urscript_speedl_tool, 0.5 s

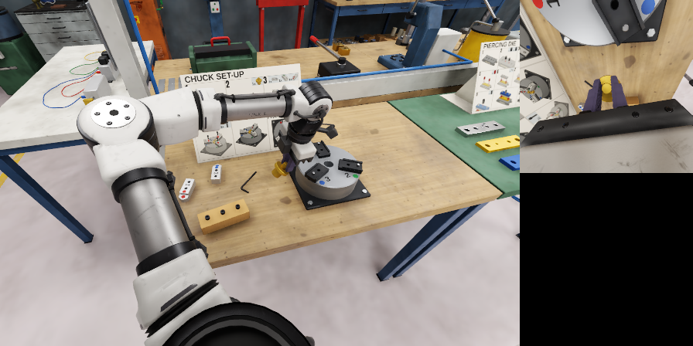R 81 461 481, -14 98 15, 36 19 -91, 17. Base. Head -14 46. Camera 579, 0 72 70, 100 0 0

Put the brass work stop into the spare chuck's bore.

speedl(in_tool([0.229, -0.008, -0.107, -0.09, 0.95, -0.69]), a=5)
rq_move(254)
set_base([0.000, 0.000, 0.000])
set_head([0.00, 0.00])
